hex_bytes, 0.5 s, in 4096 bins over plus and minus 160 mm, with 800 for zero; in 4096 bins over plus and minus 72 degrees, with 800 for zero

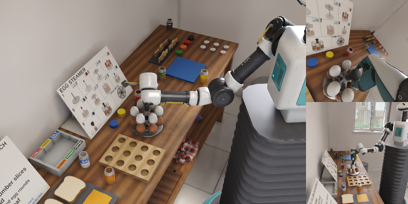R -46 1085 1222, 0 100 0, 0 0 100, 19, tips 13 23 124, 15 69 125, 6 45 63, -10 42 56, -22 41 51. Base. Camera 1268, -1 67 74, 100 1 0

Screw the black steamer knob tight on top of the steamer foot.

8038088047F77FA81DC927CB7088327E48ED8328008008007FD8037FA800800800800800800
